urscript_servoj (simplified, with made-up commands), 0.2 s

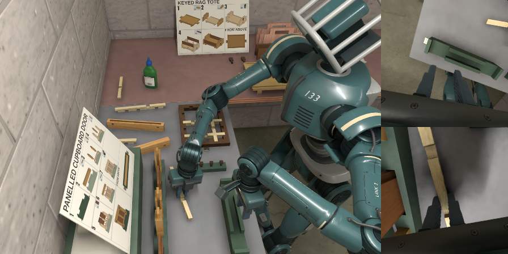R joints 62 2 -74 67 51 -86 146, 526 40 870, 17 2 -98, -98 -7 -17, 14. L joints 89 62 -78 118 -86 100 -124, 394 261 1060, 0 0 -100, 0 -100 0, 32. Torso joints 440. Base. Camera 670 714 1871, -18 -70 -69, -97 25 1
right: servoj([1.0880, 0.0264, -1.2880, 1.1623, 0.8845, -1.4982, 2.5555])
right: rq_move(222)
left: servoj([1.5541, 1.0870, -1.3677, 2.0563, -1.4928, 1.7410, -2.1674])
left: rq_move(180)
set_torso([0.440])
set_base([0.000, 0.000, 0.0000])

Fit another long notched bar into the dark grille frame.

right: servoj([1.1081, 0.0764, -1.2591, 1.2649, 0.9047, -1.5667, 2.5780])
right: rq_move(255)
left: servoj([1.5545, 1.0866, -1.3676, 2.0569, -1.4928, 1.7413, -2.1664])
set_base([0.000, 0.000, 0.0001])
